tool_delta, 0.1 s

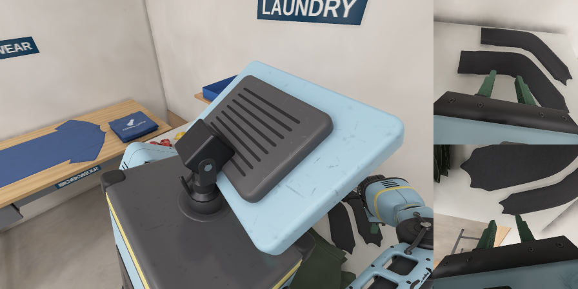R 546 750 465, 30 95 -6, 26 -2 97, 41. L 405 768 636, 63 71 32, 46 -1 -89, 41. Base. Camera 860, -3 59 80, 100 6 0

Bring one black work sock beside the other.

R499500497500500500500 L502500498500500500500 B500500500
